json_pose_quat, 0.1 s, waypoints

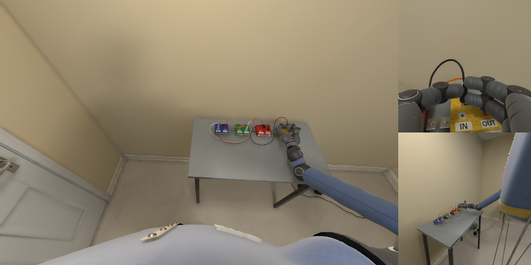R 835 -538 97, 98 -15 -16, -15 -99 0, 1, tips 0 -13 159, 15 8 160, -15 11 161. Base. Camera 129 -5 905, 60 4 -80, 6 -100 -1
{"arm": {"position": [0.835, -0.538, 0.097], "rotation": [0.048, 0.758, -0.058, 0.647], "gripper": 0.001, "thumb": [0.000, -0.013, 0.159], "index": [0.015, 0.008, 0.160], "middle": [-0.015, 0.011, 0.161]}, "base": [0.000, 0.000, 0.000]}

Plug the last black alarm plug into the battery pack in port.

{"arm": {"position": [0.835, -0.538, 0.079], "rotation": [0.064, 0.751, -0.044, 0.656], "gripper": 0.000, "thumb": [0.000, 0.007, 0.145], "index": [0.015, -0.007, 0.151], "middle": [-0.015, -0.007, 0.150]}, "base": [0.000, 0.000, -0.001]}
